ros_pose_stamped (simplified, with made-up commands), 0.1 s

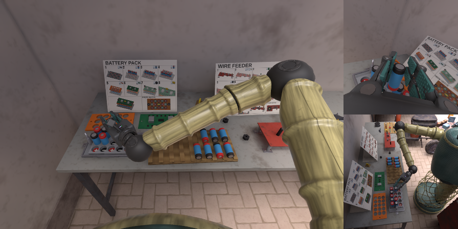R 538 369 190, 57 80 -18, 82 -57 8, 31. Base. Camera 131 17 666, 71 16 -69, 21 -98 0
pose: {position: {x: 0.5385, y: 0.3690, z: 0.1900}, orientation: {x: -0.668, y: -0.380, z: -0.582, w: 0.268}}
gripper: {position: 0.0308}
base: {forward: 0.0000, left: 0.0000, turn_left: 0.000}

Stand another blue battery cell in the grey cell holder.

pose: {position: {x: 0.5315, y: 0.3918, z: 0.1541}, orientation: {x: -0.620, y: -0.388, z: -0.616, w: 0.292}}
gripper: {position: 0.0199}
